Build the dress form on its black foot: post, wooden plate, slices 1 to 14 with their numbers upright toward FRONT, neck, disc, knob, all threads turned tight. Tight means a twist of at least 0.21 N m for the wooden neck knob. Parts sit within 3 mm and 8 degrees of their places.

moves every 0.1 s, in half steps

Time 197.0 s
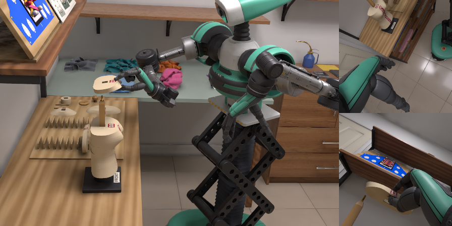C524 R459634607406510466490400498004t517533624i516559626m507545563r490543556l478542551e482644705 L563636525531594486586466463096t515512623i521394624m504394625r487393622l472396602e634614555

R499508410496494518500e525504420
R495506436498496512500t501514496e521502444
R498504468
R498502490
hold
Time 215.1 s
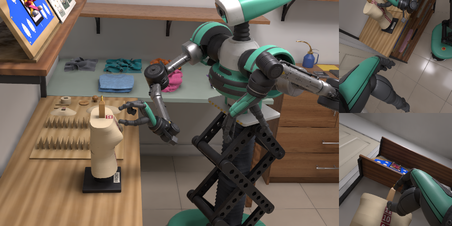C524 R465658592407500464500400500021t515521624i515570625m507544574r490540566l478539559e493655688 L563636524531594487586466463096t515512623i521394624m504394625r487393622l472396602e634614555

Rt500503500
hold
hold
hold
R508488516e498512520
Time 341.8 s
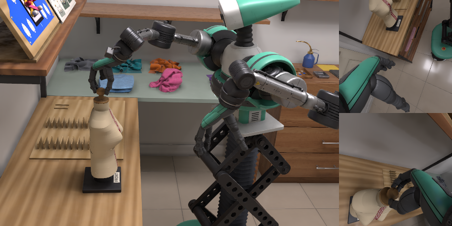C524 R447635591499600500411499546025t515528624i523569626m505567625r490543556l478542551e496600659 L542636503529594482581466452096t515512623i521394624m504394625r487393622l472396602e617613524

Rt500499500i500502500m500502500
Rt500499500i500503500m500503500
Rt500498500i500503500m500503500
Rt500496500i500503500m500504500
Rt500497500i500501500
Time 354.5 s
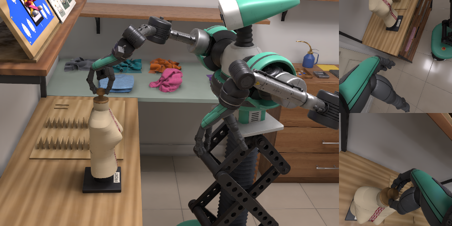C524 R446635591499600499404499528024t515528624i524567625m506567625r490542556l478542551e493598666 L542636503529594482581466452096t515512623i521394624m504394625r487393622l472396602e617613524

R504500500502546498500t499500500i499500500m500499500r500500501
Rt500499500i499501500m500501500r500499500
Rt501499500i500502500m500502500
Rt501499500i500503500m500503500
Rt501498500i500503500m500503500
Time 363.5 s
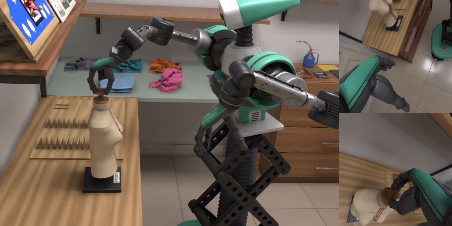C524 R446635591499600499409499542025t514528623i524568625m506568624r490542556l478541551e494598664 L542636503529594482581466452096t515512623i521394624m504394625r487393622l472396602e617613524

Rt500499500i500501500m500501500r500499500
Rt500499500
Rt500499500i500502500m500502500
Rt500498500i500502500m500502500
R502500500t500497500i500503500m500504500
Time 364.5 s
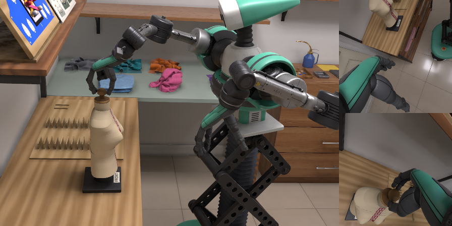C524 R446635590499600500401499515035t515522623i524572625m507573625r490541559l478540554e493597667 L542636503529594483581466452096t515512623i521394624m504394625r487393622l472396602e617613524

R500500502500396500500l500499503e461508601
R502500502500396500500l500500502
R502498500500396500500t500499500r500500502
R500498500500396500500r500500502l501500502
R498498500500396500500e485536538
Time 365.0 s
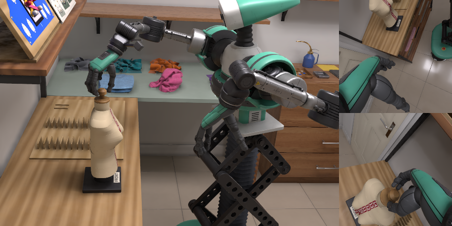C524 R447635591499600501426500432038t515520624i524573625m507574626r490540565l479540557e485602687 L542636503529594483581466452096t515512623i521394624m504394625r487393622l472396602e617613524

R498500500500396500500l500500502
R498500500500398500500t500503500i500498500m500497499r500500501l500500502
R498500500500398500500t501504500i500499500
R500500500500404500500t501512498i499495499m499494498r500500498l501500499
R502500500498434500500t500502500i500499500m500499500r499500500l500500501
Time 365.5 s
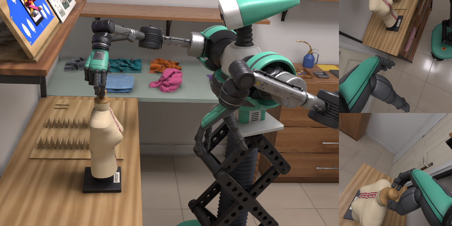C524 R447635591500600500502500400028t516527624i523570625m506569624r490540565l479539559e484611684 L542636503529594482581466452096t515512623i521394624m504394625r487393622l472396602e617613524

Rt500508498i499496499m500496499r500500499l500500499
Ri500497500r500500497l500500497
Rt501508498i500496499r500500497l501500497
R500500500500500500500t501515496i499492499m500493498r500500497l501501498
R500500500500506500500t502520494i499490498m499491497r500500497l501501498
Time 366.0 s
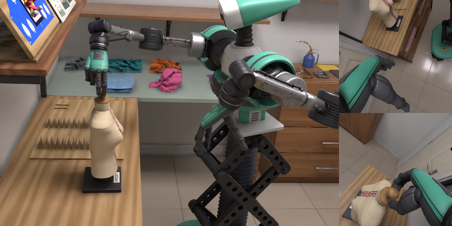C524 R447635591500600499507499400025t515528623i524569625m506568624r490540562l479540556e484611682 L542636503529594482581466452096t515512623i521394624m504394625r487393622l472396602e617613524

R500498500500540500500t502521493i499488497m499489496l500500498e494488530
R500498500500576500500t502521493m499489497r500500497l500500498
R500498502500598500500t503521493i498488497m500489497r500501497l500500498
R502498500498602500500t503522493l500501498
R502500498498604500500r500501498l500501498e508456500
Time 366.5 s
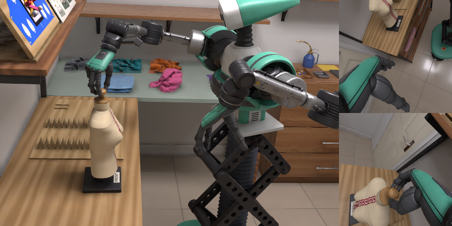C524 R447635591499600500443499418024t515528623i524568625m506567625r490541558l479541552e484606690 L542636503529594482581466452096t515512623i521394624m504394625r487393622l472396602e617613524

R502500498498604498500
R500500498498604498500e517458454
R500500498500604498500r499501499l500501499
R500500498500604500500
R500500498500604498500e535482404
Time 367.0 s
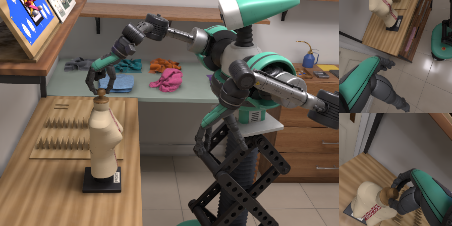C524 R446635591499600499400499492024t515528623i524568625m506567625r490542556l478542551e488598679 L542636503529594482581466452096t515512623i521394624m504394625r487393622l472396602e617613524

R500502500500604498500r500502499
R502502500500598498500
R504502500500566500500
hold
hold
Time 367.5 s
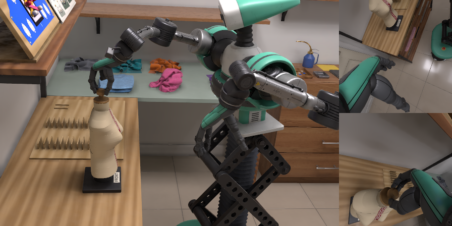C524 R447635590498600500411499546024t515528623i524568625m506567625r490543556l478542551e496597660 L542636503529594482581466452096t515512623i521394624m504394625r487393622l472396602e617613524

hold
hold
hold
Rt503517495i499491498m500492497
Rt501506498i500497499m500497499
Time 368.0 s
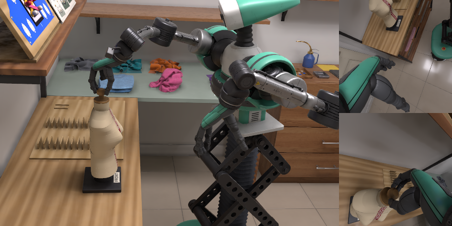C524 R447635591499600500411499546024t515528624i524568625m506567624r490543556l478542551e496598660 L542636503529594482581466452096t515512623i521394624m504394625r487393622l472396602e617613524

Rt500499500i500501500m500501500
Rt500499500
Rt500499500i500502500m500502500
Rt500498500i500503500m500503500
Rt500497500i500504500m500504500
Ri500502500
R500498500500494500500t500497500m500501500r500499502l500499501
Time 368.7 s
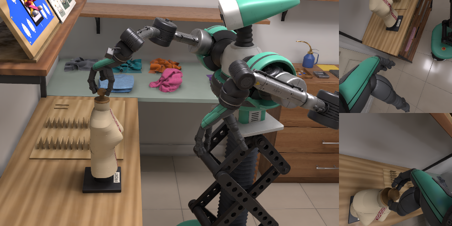C524 R447635591499600500411499546034t515524624i524573625m506572625r490543556l478542551e496598660 L542636503529594482581466452096t515512623i521394624m504394625r487393622l472396602e617613524

R500498500500462500500t500497500r500498504l500498504e481486540
R500498500500426500500m500500501r500497505l501498506
R500498504500402500500t500498501r500499506l501499503
R500498504500396500500m500501500l500500502
R500498502500396500500r500501503l500500502e469516590
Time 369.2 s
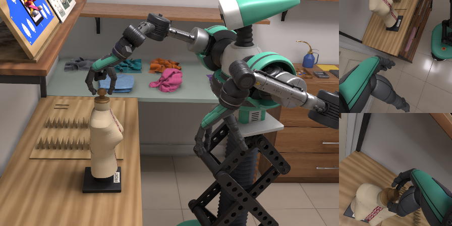C524 R447635591499600500401499488038t515520624i524573625m506573625r490541563l478540556e489597677 L542636503529594482581466452096t515512623i521394624m504394625r487393622l472396602e617613524

R500498500500396500500r500500502
R500498500500396500500r500500502
R500498500500396502500l500500501
R500498500500396502500r500499501
R498498500500396500500t500503500i500498501m500498501r500499501l501499502
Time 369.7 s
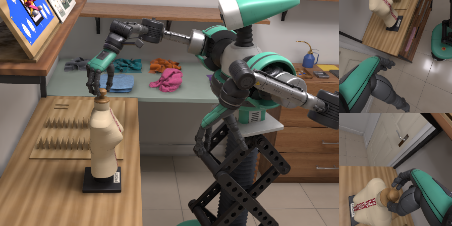C524 R447635591499600501446500416038t515520625i524573625m506573625r490541565l478540558e484605690 L542636503529594482581466452096t515512623i521394624m504394625r487393622l472396602e617613524

R498500502500396498500t501504499i499499500m500499500l501499501
R500502500500402500500t501513497i499495499m500495498r500500498l501500499e503522450
R500502498498436500500t500502500i500498500m500498500r500501500l500500501
R500498498498472502500t500508499i500495499m500496499r500500499l500500499
Rt500510498i499493499m500495499r500500497l500500497
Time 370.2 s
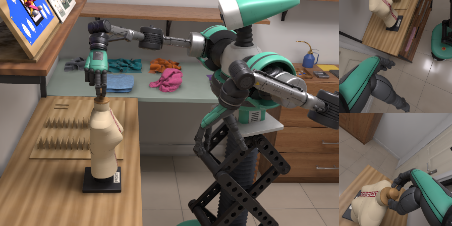C524 R446635590500600499508499400028t515526624i524569625m506570625r490541565l479539559e484611682 L542636503529594482581466452096t515512623i521394624m504394625r487393622l472396602e617613524

Rt501512496m500494498r500500497l501500497
Rt502519494i499490497m500491497r500500497l501501497
R500498500500508500500t502520494i499489497m500491497r500500497l501501498
R500498500500540500500t502521494i499487497m500489497l500500498
R500498502500576500500t502522493r500500497l500500498
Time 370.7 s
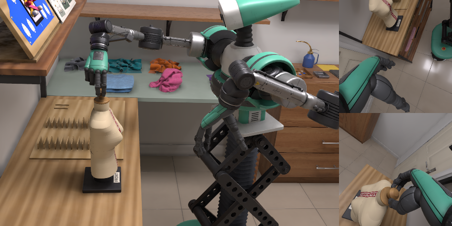C524 R446635590499600500498500400024t515529623i524568625m506568624r490540560l479540554e484610684 L542636503529594483581466452096t515512623i521394624m504394625r487393622l472396602e617613524

R502498502500598498500r500501497l500500498e501466548
R504498500498602498500l500501498
R502500498498604498500
R500500498498604500500r499501498l500501499
R500500498500604500500e519456452
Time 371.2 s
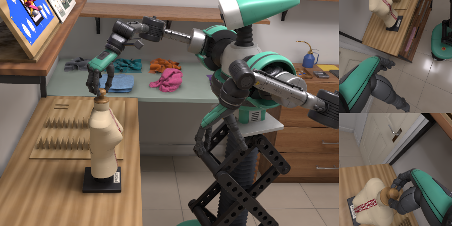C524 R446635591499600500423499436024t515528624i524567625m506568625r490541557l478541552e485601689 L542636503529594482581466452096t515512623i521394624m504394625r487393622l472396602e617613524

R502500498500604498500t504521493i498489497r500501499l500501499
R500500500500604498500
R500500500500604498500
R500500500500606500500e543494395
R502500498500600500500t503516496i499492498m500493498r500501500
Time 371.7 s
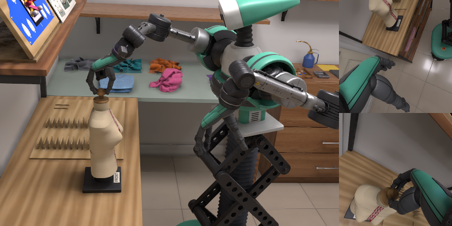C524 R446635591499600499402499519024t515528624i524567625m506568625r490542556l478542551e492596669 L542636503529594482581466452096t515512623i521394624m504394625r487393622l472396602e617613524

R504500500500566500500t501505499i499497500m500498500
R504502500500528498500t500499500i500501500m500501500r500499500
Rt500499500i500501500m500501500r500499500
Rt500499500i500502500m500502500
Rt500498500i500502500m500502500
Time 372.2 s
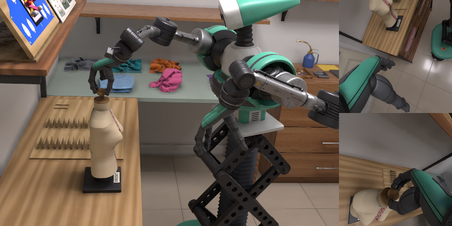C524 R446635591499600500411499546029t515526624i524569625m506570625r490542556l478542551e497597660 L542636503529594482581466452096t515512623i521394624m504394625r487393622l472396602e617613524

Rt500496500i500504500m500504500
Rm500503500
Rm500501500
Rt500498500r500498503l500499501
R500498502500494500500m500501500r500499506l501498505
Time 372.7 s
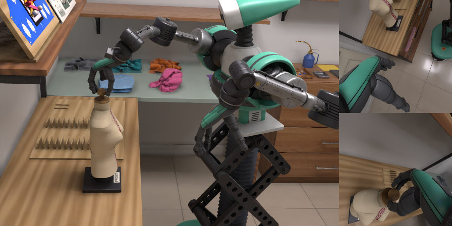C524 R447635591499600500411499546036t515522624i524573626m506573625r491541557l478542551e497597660 L542636503529594482581466452096t515512623i521394624m504394625r487393622l472396602e617613524

R500498500500460500500m500501500l500498504
R500498500500424500500r500500503l500500504e461488581
R500498502500402500500r500500502l500499504
R500498504500398500500r500500502l501499504
R500498502500396500500e469516590
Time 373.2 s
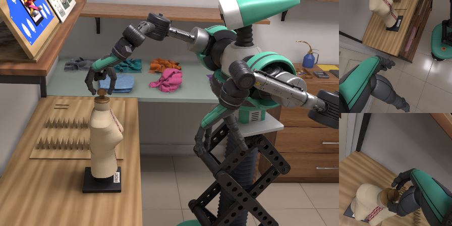C524 R446635591500600500401500488037t515521624i524573626m506574625r491540563l479539558e489596677 L542636503529594482581466452096t515512623i521394624m504394625r487393622l472396602e617613524

R500498500500396500500r500500502
R500498500500396502500r499500502
R500498500500396502500
R500498502500396500500r500500501
R498498502500396500500e492538496
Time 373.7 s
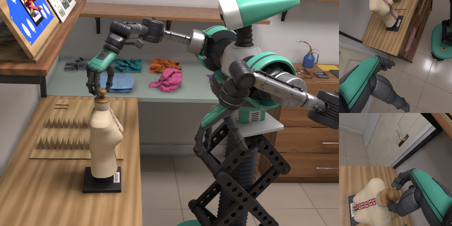C524 R447635591499600501446500416037t515521624i524573626m506574625r490540566l479539559e484605690 L542636503529594482581466452096t515512623i521394624m504394625r487393622l472396602e617613524

R498500500500396500500
R500500498500404500500t500502500i499497500m500497500
R502502498500436500500t501503500m500498500
R500502500500472500500t501512498i499494499m500495499r500500498l500501498
Rt500502500i500499500m500499500r499500500l500501500
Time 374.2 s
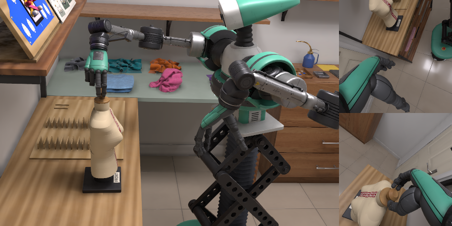C524 R446635590499600500508500400030t515525624i523570625m506571625r490540565l479539559e484610682 L542636503529594482581466452096t515512623i521394624m504394625r487393622l472396602e617613524

Rt500498500r500500501l500500501
Rt500496501
Rm500496500
hold
Rm500496500
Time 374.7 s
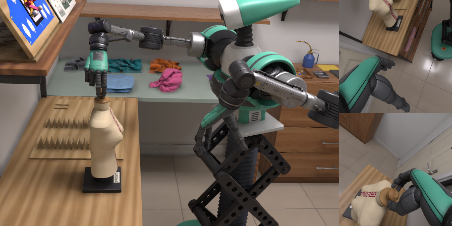C524 R446636591499600500507500400031t515522624i523570626m506567625r490540566l479539560e484610682 L542636503529594482581466452096t515512623i521394624m504394625r487393622l472396602e617613524

Rt500511498i500494499m500498499r500500499l500500499
Rt501520495i499490498m500494497r500500497l500500497
Rt502527492i499487497m499490496l501500497
R500498500498520500500t502523493m499489496r500500497
R500498500498558500500t501516496i499491498m500491497r500500497l501501497
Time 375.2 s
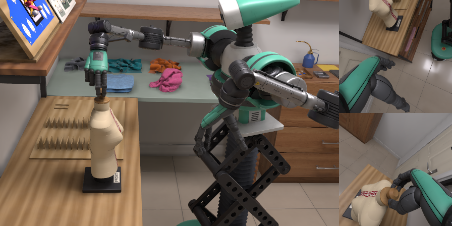C524 R446636590499600500504500400024t515528624i524567625m506566625r490540563l479539557e484610683 L542636503529594482581466452096t515512623i521394624m504394625r487393622l472396602e617613524

R502498502500590500500t502515496e497470552
R502498502500602500500m500492497r500500497l500500498
R502498500498604500500t503516495r500500497l500500498
R502498498496604498500t503518495i498490497m500491497l500500498e512454488
R502498496498604498500t503519495r499501497l500501498
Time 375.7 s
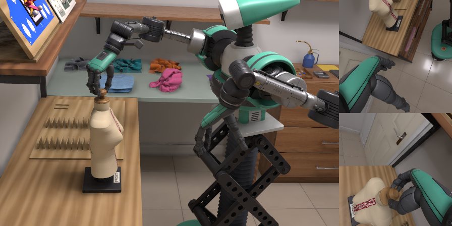C524 R447636591499600500429500430024t514527624i524567625m506566625r491540559l479540553e485602690 L542636503529594482581466452096t515512623i521394624m504394625r487393622l472396602e617613524

R500500498498604498500t503518495l500501498
R500500498500604500500
R500500500500604500500r500501499l500501499e533474414
R500500500500604500500
R500500500500604498500t504517495i498491497r500502499
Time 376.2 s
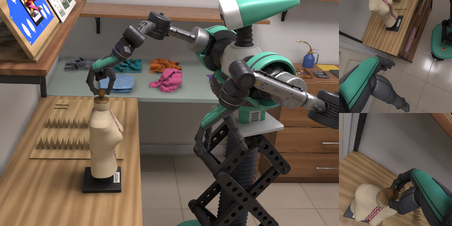C524 R446635591499600499401499510024t514527624i524566625m506566625r490541557l478541551e491595672 L542636503529594482581466452096t515512623i521394624m504394625r487393622l472396602e617613524

R502500498500584498500
R504500500500546498500
hold
R502500504500502500500t503519495
hold
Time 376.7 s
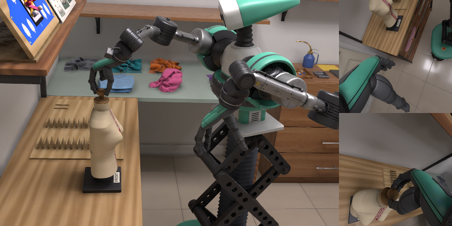C524 R446635591499600500411499546024t516527624i524567625m506566625r490543556l478542551e497596660 L542636503529594482581466452096t515512623i521394624m504394625r487393622l472396602e617613524

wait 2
Rt502514496i499492498m500493498
Rt501505499i500497499m500498499
Rt500499500i500501500m500501500
R500500500t500499500i500502500
Rt500499500i499502500m500502500
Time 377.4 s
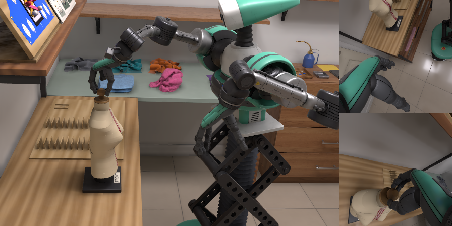C524 R447635591499600500411499546028t516525624i524569625m506567625r490543556l478542551e497596660 L542636503529594482581466452096t515512623i521394624m504394625r487393622l472396602e617613524

Rt500498500i500502500m500503500
Rt500495500i500504500m500505500r500499501l500499501
Rr500497503l500498504
Rt500497500m500503500r500498506l500499503
Rl501499505
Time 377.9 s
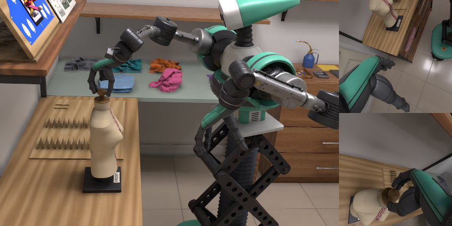C524 R447636591499600500411499546038t515520624i524573625m506573625r490540560l478540554e497597660 L542636503529594482581466452096t515512623i521394624m504394625r487393622l472396602e617613524

R500498500500494500500r500500503
R500498500500460500500r500500502l501499504
R500498500502424500500r500500502e463488580
R498498504502402500500r500500502
R500498504500398500500r500500502l500500501
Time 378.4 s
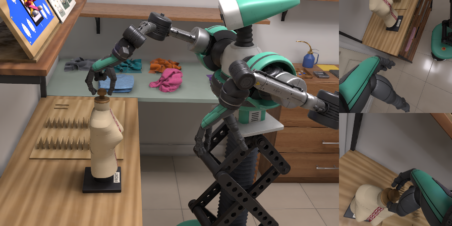C524 R446635591499600501400499497038t515520624i524573625m506573625r490540564l479539559e491595672 L542636503529594483581466452096t515512623i521394624m504394625r487393622l472396602e617613524

R500500502500396500500r500500502e467518590
R500498500500396500500
R500498500500396500500
R500498502500396500500e481538546
R500500502500396500500
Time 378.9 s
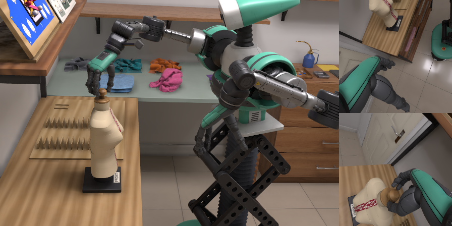C524 R447635591499600501439500421038t515520624i524573625m506573625r490540566l479539559e485602689 L542636503529594483581466452096t515512623i521394624m504394625r487393622l472396602e617613524

R498500500500396500500
R498502500498396500500
R498500500498404500500
R500500500498436500500
R502500498500472500500
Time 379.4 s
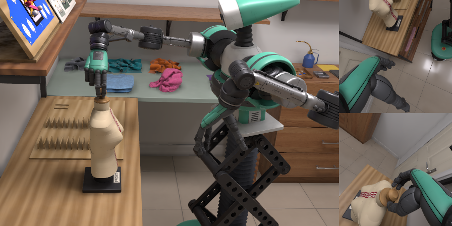C524 R447635591500600499507499400038t515520624i524573625m506573625r490540566l479539559e484610683 L542636503529594482581466452096t515512623i521394624m504394625r487393622l472396602e617613524

hold
Rt500503500i500498500m500498500
Rt500504500i500499500m500499500
R500500502t500512498i499495499m500495499r500500498l500500498
Rt500501500i500499500m500500501r500500501l501500500
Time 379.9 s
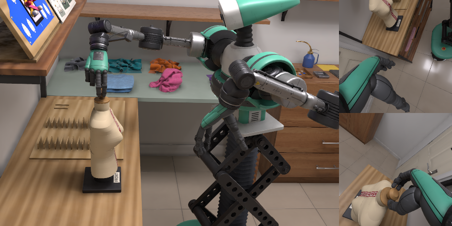C524 R447636591499600500507500400028t515527624i523570625m506570624r490540565l479539559e484610682 L542636503529594482581466452096t515512623i521394624m504394625r487393622l472396602e617613524

Rt500509498i500496499m500496499r500500499l500500499
Rt500496501i500500501m500500501r500500501l500500501
Ri500497501m500495501
Rt500506499i500498500m500497499
Rt501519495i499492498m499491497r500500497l501501498
Rt502528491i499489496m499489495
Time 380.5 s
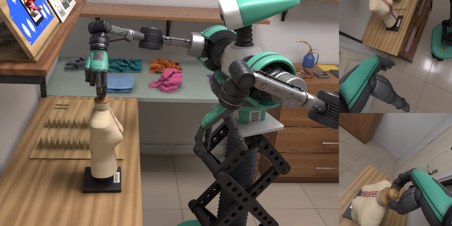C524 R447636591499600500507500400026t515527624i524568625m506568625r490540565l479539559e484611683 L542636503529594482581466452096t515512623i521394624m504394625r487393622l472396602e617613524

R500498500500520500500t502524492m499487495r500500497l501500497e498490518
R500498500500558500500i499488496m500487495r500500497l500500498
R500496502500590500500i498488497l500500498
R504498500498602500500i498489497r500500497l500500498
R504498500498604500500r500500497l500501498e508454510
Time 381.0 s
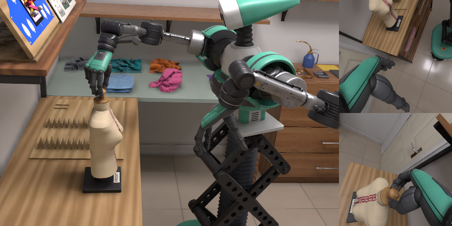C524 R447636591499600501458500409024t514528624i524567625m506568625r490540561l479540555e484606690 L542636503529594482581466452096t515512623i521394624m504394625r487393622l472396602e617613524

R502498498498604500500
R500498498498604500500t503522493m500488496r500501498l500501498e518454464
R500498498498604500500
R500498498498604498500e527466426
R500498498498604498500t504520494i498490498r500501498l500501498
